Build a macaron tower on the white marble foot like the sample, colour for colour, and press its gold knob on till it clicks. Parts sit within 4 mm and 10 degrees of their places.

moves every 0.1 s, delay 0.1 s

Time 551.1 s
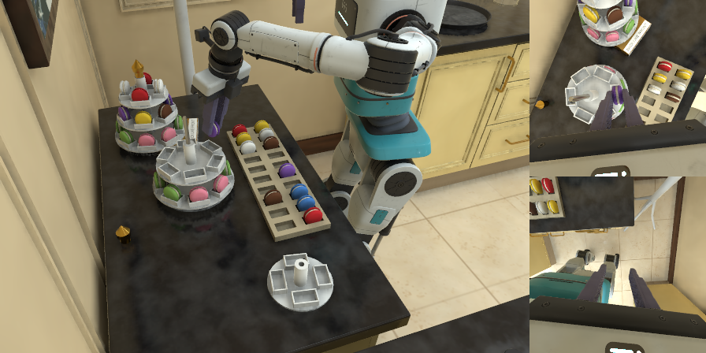C541 R526625574500600500490500600050e529569648 L468649457477595520566500575021e550585407

L498512499
L500504500
hold
hold
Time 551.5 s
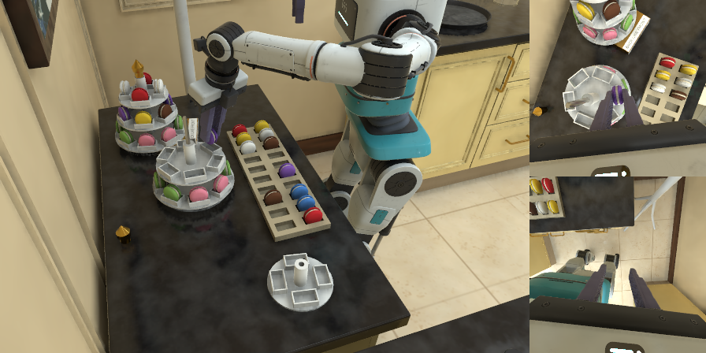C541 R526625574500600500490500600050e529569648 L467653457477595521569500572021e549587407

L500506499500501500500
L500511499
L500512499
L500511500501500499510
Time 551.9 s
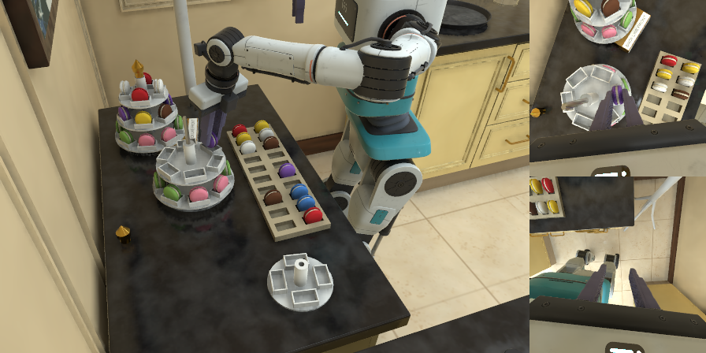C541 R526625574500600500490500600050e529569648 L467656457478595521570500572021e548588407

L500507500
L500503500500500500500
L500500500
hold
